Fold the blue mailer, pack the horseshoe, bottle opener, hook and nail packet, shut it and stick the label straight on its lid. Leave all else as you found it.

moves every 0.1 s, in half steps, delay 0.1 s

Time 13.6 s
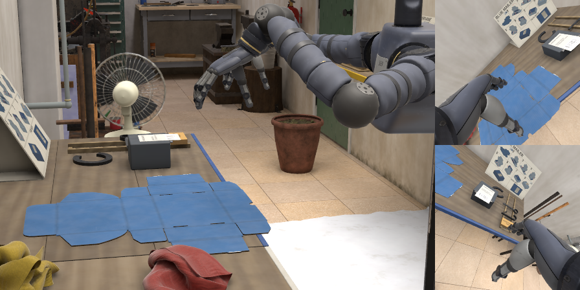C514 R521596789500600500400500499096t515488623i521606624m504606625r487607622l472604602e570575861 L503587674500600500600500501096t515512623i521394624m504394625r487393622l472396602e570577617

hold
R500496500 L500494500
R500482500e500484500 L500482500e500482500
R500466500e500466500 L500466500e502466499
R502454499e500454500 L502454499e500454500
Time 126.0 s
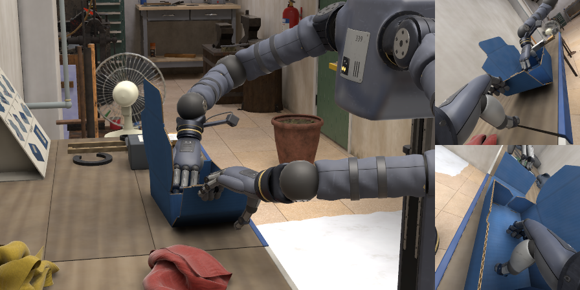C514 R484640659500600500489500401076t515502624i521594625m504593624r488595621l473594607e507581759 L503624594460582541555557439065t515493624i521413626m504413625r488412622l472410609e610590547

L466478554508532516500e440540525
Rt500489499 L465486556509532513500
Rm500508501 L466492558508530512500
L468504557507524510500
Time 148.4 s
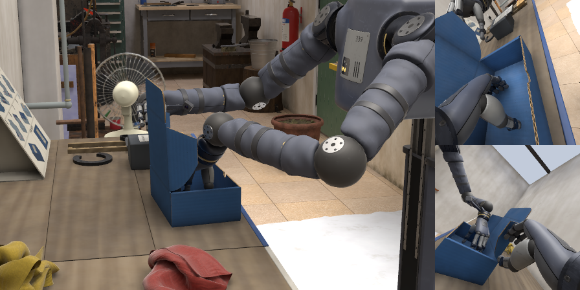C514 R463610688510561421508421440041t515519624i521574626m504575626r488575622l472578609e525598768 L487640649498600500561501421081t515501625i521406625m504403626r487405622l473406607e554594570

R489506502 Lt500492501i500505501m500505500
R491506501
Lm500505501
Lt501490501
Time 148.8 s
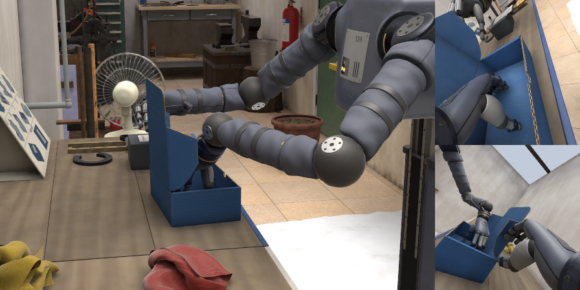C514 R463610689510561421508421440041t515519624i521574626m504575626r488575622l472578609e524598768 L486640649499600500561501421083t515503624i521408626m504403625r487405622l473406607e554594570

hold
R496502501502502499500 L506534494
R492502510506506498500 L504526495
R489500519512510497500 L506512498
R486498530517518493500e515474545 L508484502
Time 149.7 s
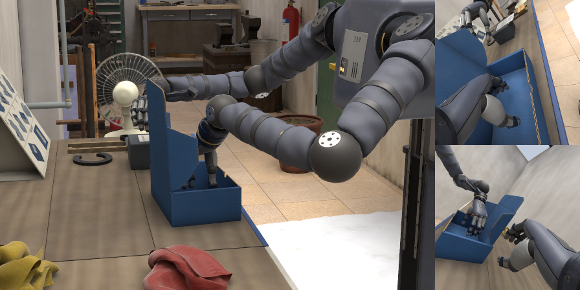C514 R459610698500575434490434425041t515519624i521574626m504575626r488575622l472578609e529591779 L490628650500600500561500421074t515496625i521408626m504407625r487405622l473406607e553591569

R489500512518518495500 L520446487500496500500
L509480492
hold
hold
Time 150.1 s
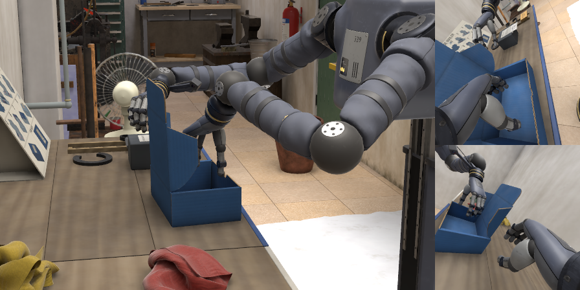C514 R457610700496582442480443420041t515519624i521574626m504575626r488575622l472578609e530586784 L493618648500600500563500422079t515500624i521406625m504406625r487405622l473406607e552586565

hold
R498498504508508497500 L513490480501496502500
R494498509515516497500 L526478459501490502500
R492498510518518498500 L531474449504488502500
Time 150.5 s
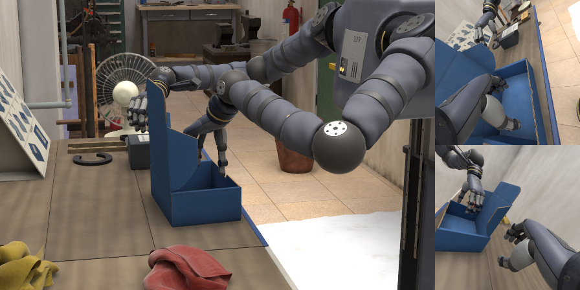C514 R456610701495584445477446419041t515519624i521574626m504575626r488575622l472578609e530585785 L495617646499600500565501424079t515500624i521406625m504406626r487405622l473406607e554586564

R492498510519518497500 L530476447504488502500
R489500512522520493500 L534482432501484502500
R485500514524524494500 L541486416501480502500
R485500514524526494500 L546488406504478502500
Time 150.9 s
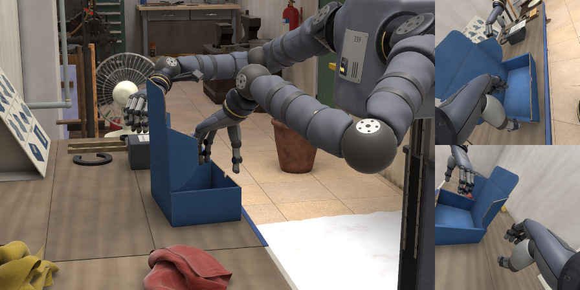C514 R454610704492591460463460417041t515519624i521574626m504575626r488575622l472578609e530578789 L502612633497600502573503431079t515500624i521406625m504406626r487405622l473406607e565583554

R488498515524526494500 L547488404505478504500
R487500513524524494500 L547488404502478503500
R485500514524524494500 L543488409502478503500
R487500513521522496500 L536490427502482503500
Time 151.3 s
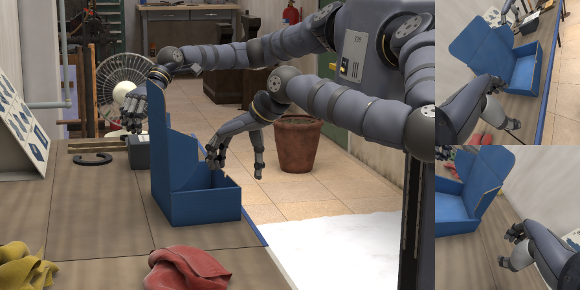C514 R451610708490597479446477419041t515519624i521574626m504575626r488575622l472578609e528572790 L511609612494600504583507445079t515500624i521406625m504406626r487405622l473406607e587574541

R490500511517516496500 L526492445501486502500
R494500506508508497500 L515496469
hold
hold
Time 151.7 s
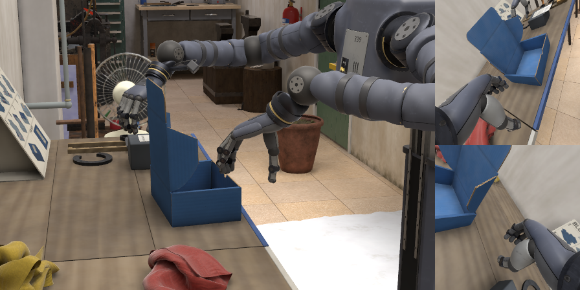C514 R449610710491599489438486423041t515519624i521574626m504575626r488575622l472578609e526570789 L516608602492600504587509452079t515500624i521406625m504406626r487405622l473406607e602564537

R500502500
hold
hold
R502500499 L503500501
R506498498 L506498501
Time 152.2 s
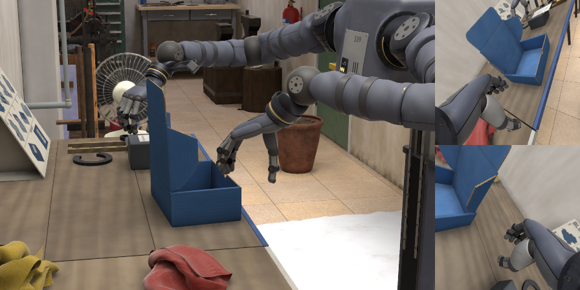C514 R449610710491599489438486423041t515519624i521574626m504575626r488575622l472578609e526570789 L516608602492600504587509452079t515500624i521406625m504406626r487405622l473406607e602564537

R509498499 L506498501
hold
hold
hold
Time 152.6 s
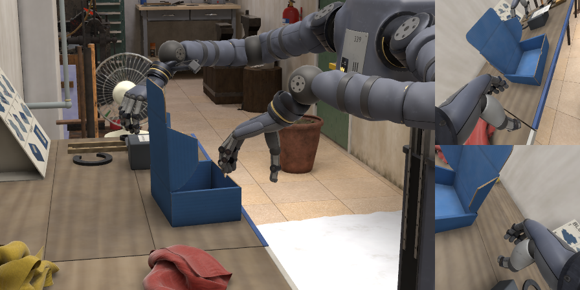C514 R451610710491599489438486423041t515519624i521574626m504575626r488575622l472578609e526570789 L517607602492600504587509451079t515500624i521406625m504406626r487405622l473406607e603564537

Ri500501500
Rt500495501i499507501m500494497r500498499
Rt499485501i497517501m500481484r500483491l502491499
Rt500476500i495525499m501471465r501470474l505473488
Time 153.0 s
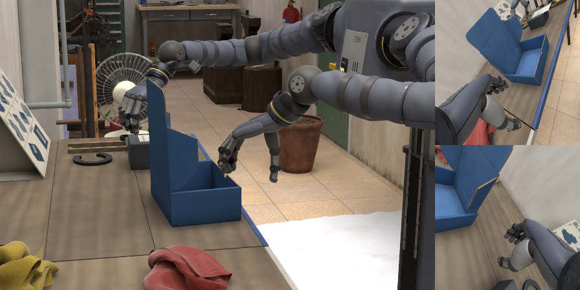C514 R451610710491599489438486423044t515516625i521578626m504572624r488573621l472578609e526570789 L517608602492600504587509452079t515500624i521406625m504406626r487405622l473406607e603564537

Rt500475498i495524497m502475459r502470456l507462467
Rt501482498m502488467r502482456l504472455
Rt500491498m501499484r501495472l501489464
Rm500500492r501499492l501499485
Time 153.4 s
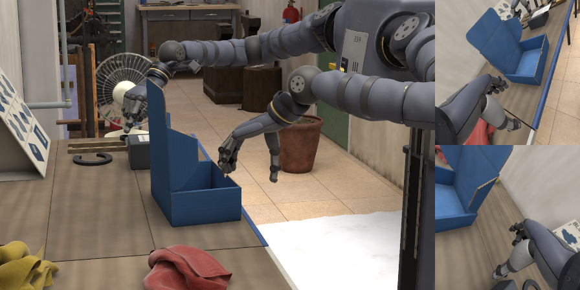C514 R451610710491599489438486423070t515489623i515605624m506543579r490540573l479538571e526570789 L517608602492600504587509452079t515500624i521406625m504406626r487405622l473406607e603564537

Rm500500497r500500498
R498500501502502499500t500506502i500495502r500500498l501501497
R493502507502508499500t500512502i500488502r500501497
R488504515500514500500t500511501
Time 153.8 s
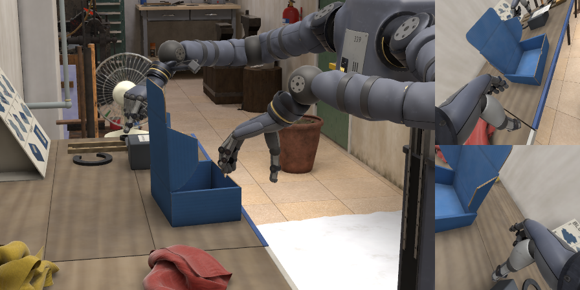C514 R450610710491599489437486424068t515490624i515603625m506544575r490540567l479539561e526570789 L517608602492600504587509452079t515500624i521406625m504406626r487405622l473406607e603564537

R484504520499520498500t500511499i500488497
R481504522501524497500t500508495i500490491
R478506524501526497500t500510490i500488485
R478506524501528497500t501512483i501489485
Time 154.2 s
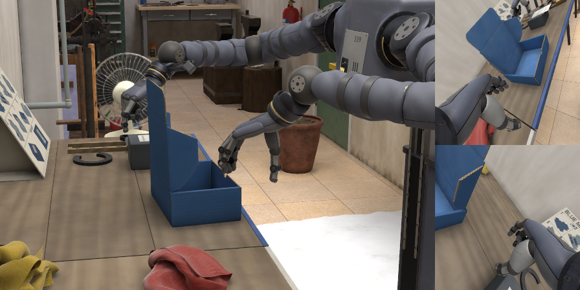C514 R447611715491599491426487434044t515505622i515585620m506544575r490540566l479540559e527570790 L517608602492600504587509452079t515500624i521406625m504406626r487405622l473406607e603564537

R478506524501528497500t500510486i501490490
R479504523502526499500t500510491i500497496
R479504523502526499500t500503497i501496499
R479504523501526497500t500504499i500498500
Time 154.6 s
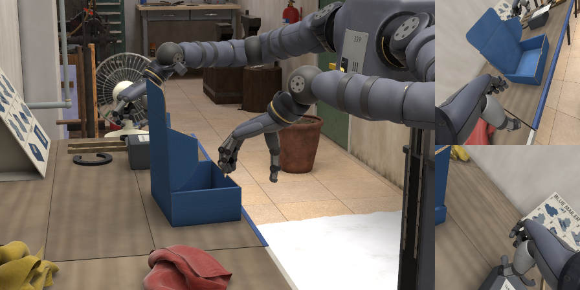C514 R442612720491599493414489451026t516518607i516575607m506544575r490540566l479540559e527570789 L517608602492600504587509452079t515500624i521406625m504406626r487405622l473406607e603564537

R478506524501528497500t501504499i501495499m500500499r500500499
R478504524499528498500t500499500i500499500r499500500e495498496
R479504523501526497500t500503499i500495499r500500499
R479506523502524499500t501512497i502488496m500500497r500500498l500500498
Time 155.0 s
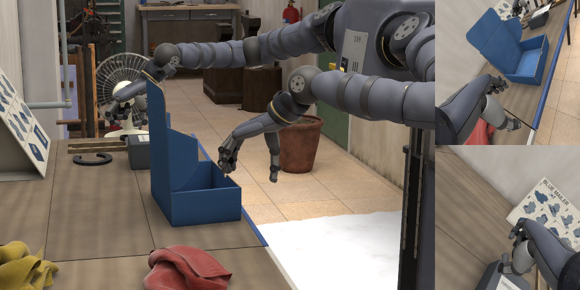C514 R437613725492600494405491469022t516520606i517572607m506544574r490540566l479540559e526571788 L517608602492600504587509452079t515500624i521406625m504406626r487405622l473406607e603564537

R480506520502524499500t500501500i500501500m500500501r500500501l500499500
R481506522501526497500m500500501r500500501
R483506521501524497500l500500501
R483506518502522499500i499503501
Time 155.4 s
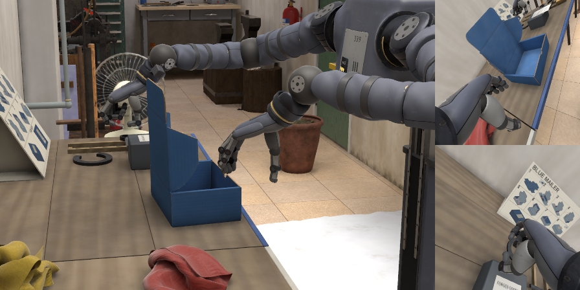C514 R433615730493600496401493487019t516523606i517571607m506544574r490540566l479539559e524572786 L517608602492600504587509452079t515500624i521406625m504406626r487405622l473406607e603564537

R483506518502522499500
R483506518501522497500
R485506517499522498500
R486508519499522498500
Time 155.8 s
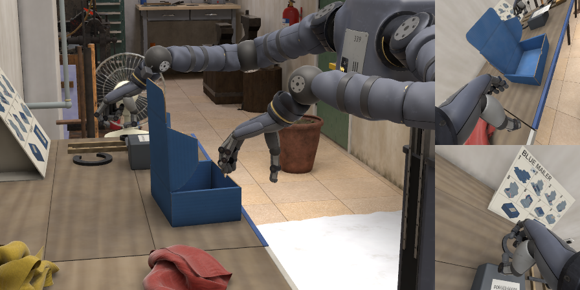C514 R430616734494600497400494503021t516522606i517572607m506544574r490540566l479539559e522573784 L517608602492600504587509452079t515500624i521406625m504406626r487405622l473406607e603564537

R483512521501526497500
R481514522501530497500
R479516523501534497500
R479518523502534496500
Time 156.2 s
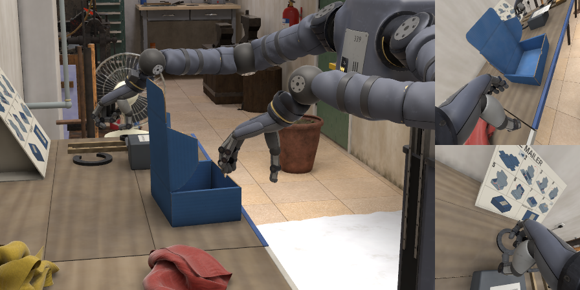C514 R426619739496600498403496524021t516522606i517572607m506544574r490540566l479539559e519575781 L517608602492600504587509452079t515500624i521406625m504406626r487405622l473406607e603564537

R483520521502532496500
R486522519501530497500
R488524515502528499500
R490524514502528499500e485506477
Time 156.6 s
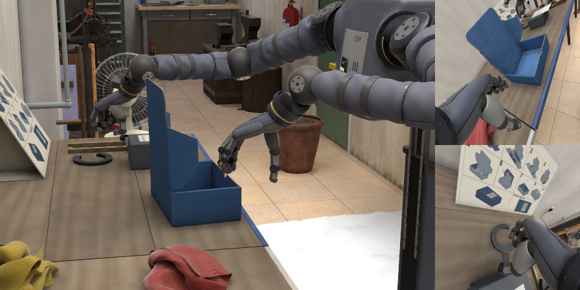C514 R422623743498600499411499546021t516522606i517572607m506544574r490540566l479539559e516577775 L517608602492600504587509452079t515500624i521406625m504406626r487405622l473406607e603564537

R492524513501526497500e485504477
R492522513501524497500e486506475
R492518510501520497500e489504479
R494512506500516500500
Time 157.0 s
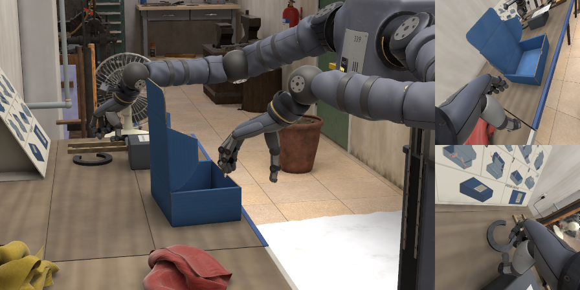C514 R421628746500600500421500562021t516522606i517572607m506544574r490540566l479539559e513579770 L517608602492600504587509452079t515500624i521406625m504406626r487405622l473406607e603564537

R498506504
hold
hold
R498514501
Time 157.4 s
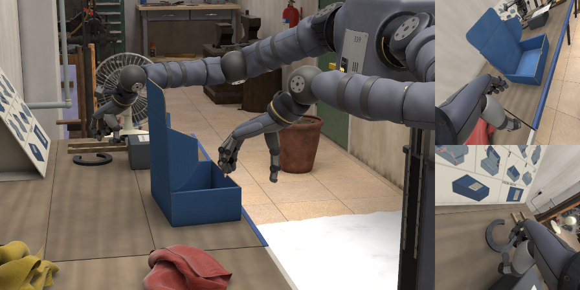C514 R420630747500600500425500566021t516522606i517572607m506544574r490540566l479539559e511579768 L517608602492600504587509452079t515500624i521406625m504406626r487405622l473406607e603564537

R494532502
R492548503
R492554503
R497548502
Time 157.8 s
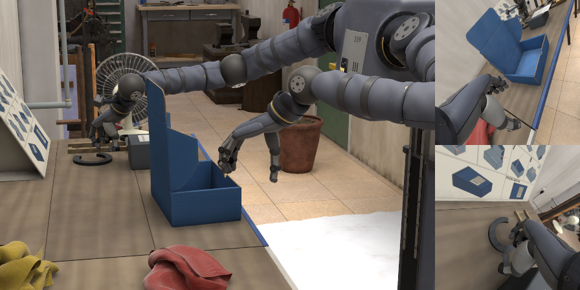C514 R419637747500600500425500566021t516522606i517572607m506544574r490540566l479539559e511581766 L517608602492600504587509452079t515500624i521406625m504406626r487405622l473406607e603564537

R498538501
R500526500
R500520500
R501510502
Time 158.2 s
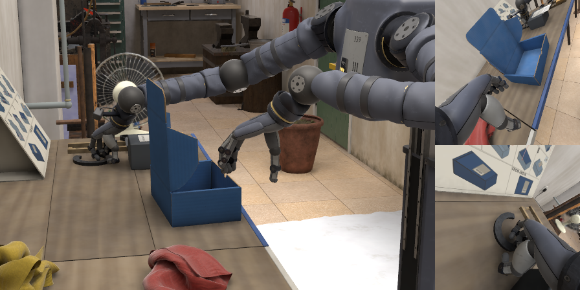C514 R418645747500600500425500566021t516522606i517572607m506544574r490540566l479539559e511584763 L517608602492600504587509452079t515500624i521406625m504406626r487405622l473406607e603564537

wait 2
R500502500
Rt501504501i501496501
hold
Rt501504500i501496500
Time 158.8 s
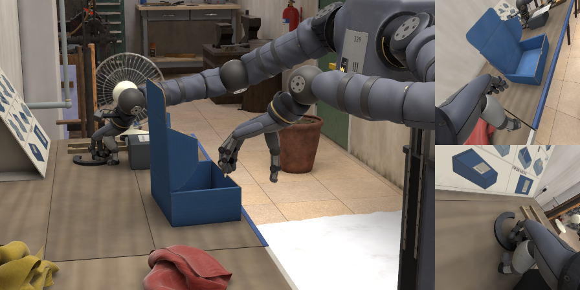C514 R418645748499600500425500566019t517523607i517571607m506544574r490540566l479539559e511585763 L517608602492600504587509452079t515500624i521406625m504406626r487405622l473406607e603564537

Ri500495500
Rt500502499i500495500
Rt500502500
Rt500503500i500496500
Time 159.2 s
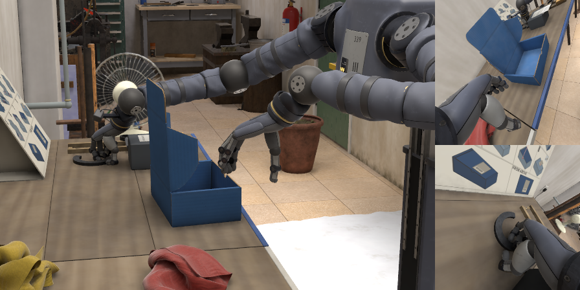C514 R418645748500600500425500566012t517527606i518564607m506544574r490540566l479539559e511585763 L517608602492600504587509452079t515500624i521406625m504406626r487405622l473406607e603564537

Rt500503500i500496500
Rt500503500i500496500
Rt500503500i500501500
Rt501503500
Rt501504498i501495498
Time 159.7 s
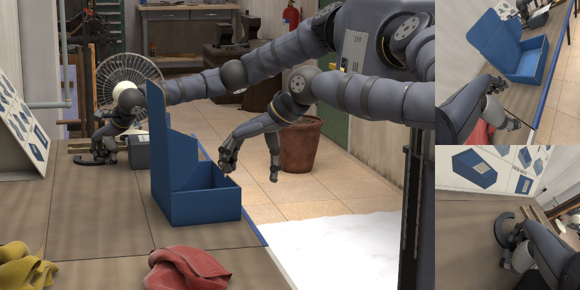C514 R418645748500600500425500566008t517530606i518562607m506544574r490540566l479539559e511585763 L517608602492600504587509452079t515500624i521406625m504406626r487405622l473406607e603564537

Rt502514493i503483492m500500497r500500497l500500498
Rt503524486i505475484l501500497
Rt503527483i505474482m500500497r500500497
Rt503528481i505473480m500500497r500500497l501501497
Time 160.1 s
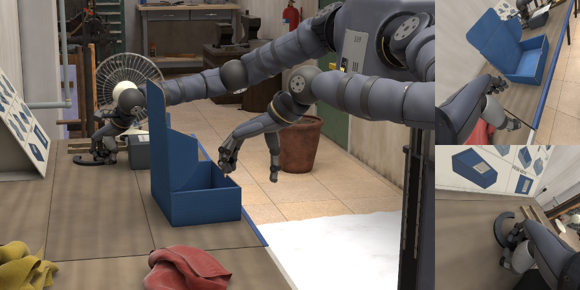C514 R418645748500600500425500566006t518532606i519561607m506544572r490540565l478539558e512585763 L517608602492600504587509452079t515500624i521406625m504406626r487405622l473406607e603564537

Rm500500497r500500497
Rm500500497r500500497l500500498
Rm500500497r500500497l500500498
hold
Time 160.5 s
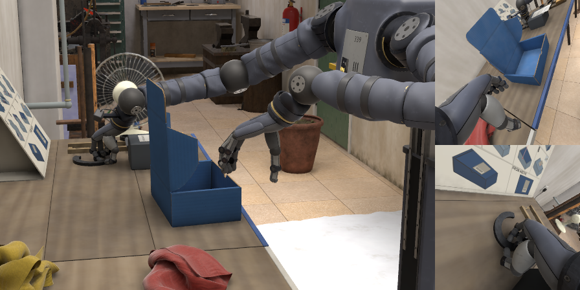C514 R418645747499600500425500566005t517533606i519562608m506544568r490540561l479540555e511585763 L517608602492600504587509452079t515500624i521406625m504406626r487405622l473406607e603564537

R500496500i506472479m500500497r500501497l500501498
R500490500
R500482500i506472478m500500497l500501498
R501472502
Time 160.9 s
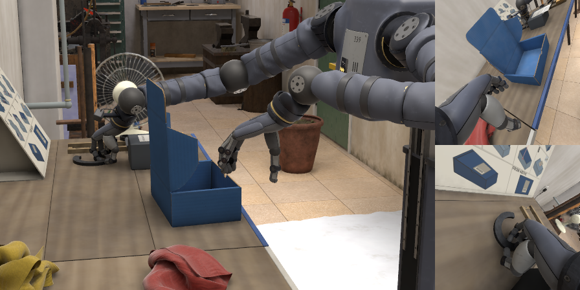C514 R419645747500600500424500566004t517533607i518562608m506544565r490541558l478541552e512585763 L516608602492600504587509452079t515500624i521406625m504406626r487405622l473406607e603564537

R500464500t505527480m500501498r500501499l500501499
R499460498
R500460500
R500466500t505526481i507471476r499502499
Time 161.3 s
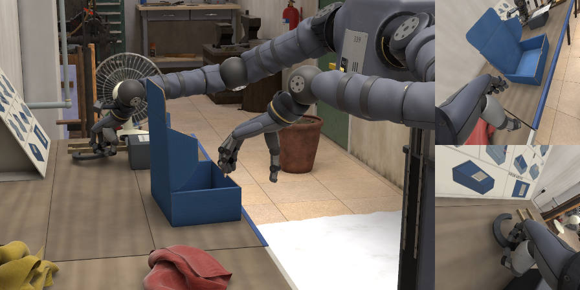C514 R419638747500600500425500566004t517534606i518562609m506545563r490541556l478542551e511583765 L517608602492600504587509452079t515500624i521406625m504406626r487405622l473406607e603564537

R501480502
hold
hold
hold
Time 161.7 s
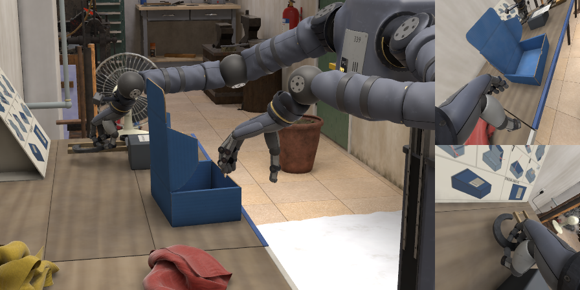C514 R419634748500600500425500566005t517534606i518562609m506545562r490543556l478542551e511581766 L516608602492600504587509452079t515500624i521406625m504406626r487405622l473406607e603564537

hold
R502482499501492502500
R501468497501486502500
R503452493501478502500e505478526
R509446485500470500500e505474530
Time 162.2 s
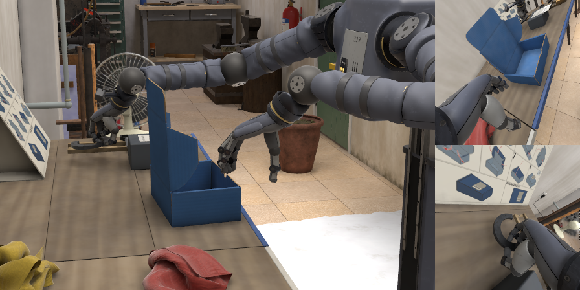C514 R419630747500600500420500560005t517534606i518562609m506545562r490543556l478542551e512580768 L516608602492600504587509452079t515500624i521406625m504406626r487405622l473406607e603564537

R514452474500470500500
R519468466500472500500
R521476462500474500500
R521480460500476500500
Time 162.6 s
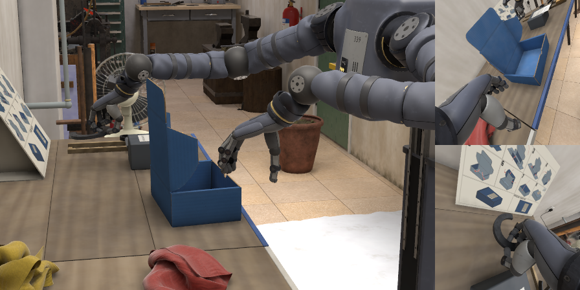C514 R422622741500600500409500541005t517534606i518562609m506545562r490543556l478542551e513576773 L517608602492600504587509452079t515500624i521406625m504406626r487405622l473406607e603564537

R522482457501476502500
R525482455501474502500
R531482453500472500500
R535484455500470500500
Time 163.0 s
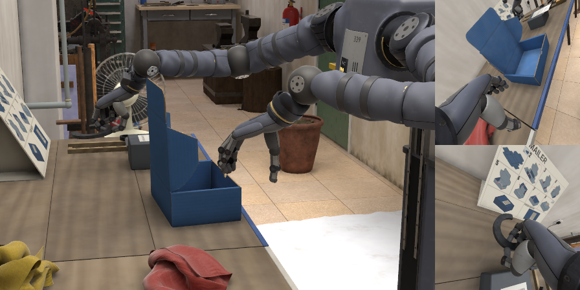C514 R426618732500600501403500524005t517534606i518562609m506545562r490543556l478542551e515576775 L516608602492600504587509452079t515500624i521406625m504406626r487405622l473406607e603564537

R540486462498470501500
R541488468498470501500
R546490475500472500500
R545492480500474500500
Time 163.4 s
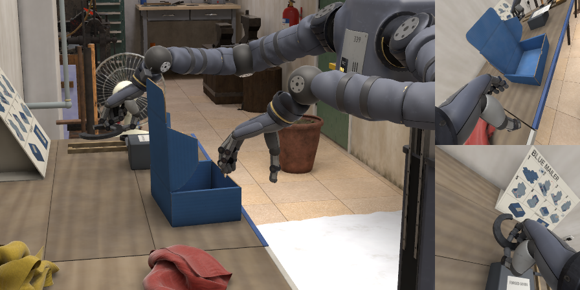C514 R434616724500600500400500504005t517534606i518562609m506545562r490543556l478542551e518575779 L516608602492600504587509452079t515500624i521406625m504406626r487405622l473406607e603564537

R545492485500474500500e522486531
R550494489500474500500e524482532
R552494492498474501500
R554496495498474501500t505526482i507471475
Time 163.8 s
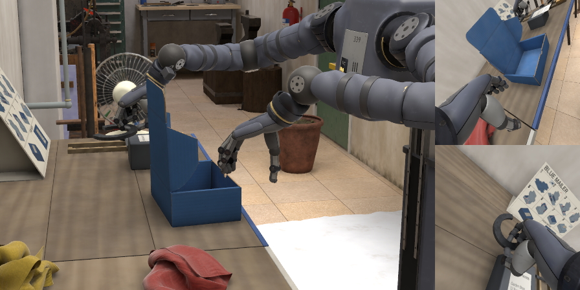C514 R445615721500600501402500482005t517534606i518562609m506545562r490543556l478542551e522573785 L516608602492600504587509452079t515500624i521406625m504406626r487405622l473406607e603564537

R557496499500474500500
R559498499499472498500
R559498499499472498500
R558498498500474500500
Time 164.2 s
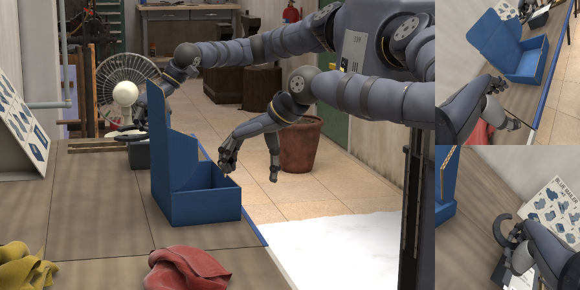C514 R456615720500600501406500465004t517534606i518562609m506545562r490543556l478542551e529569792 L517608602492600504587509452079t515500624i521406625m504406626r487405622l473406607e603564537

R554496495498474501500
R552498495498474501500
R548498493500476500500
R548498490500476500500
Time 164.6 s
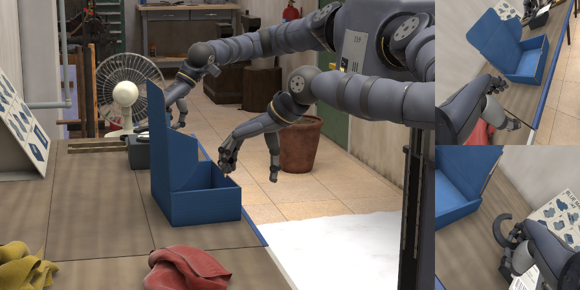C514 R469615719499600500416500446004t517534606i518562609m506545562r490543556l478542551e536565797 L517608602492600504587509452079t515500624i521406625m504406626r487405622l473406607e603564537

R553498482500472500500
R558498476500470500500
R559498469499468498500
R554498465499470498500
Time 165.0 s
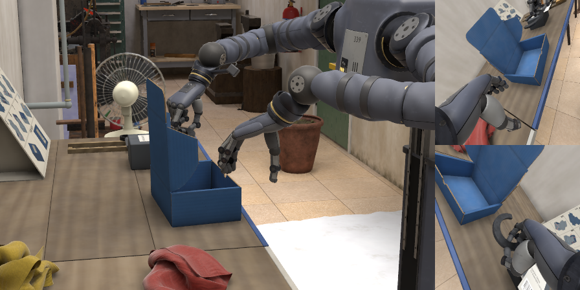C514 R480615715499600501429500429004t517534606i518562609m506545562r490543556l478542551e539562800 L517608602492600504587509452079t515500624i521406625m504406626r487405622l473406607e603564537

R545498459498472501500
R536498453498472501500
R527500446499472498500
R519500442499472498500t506526483
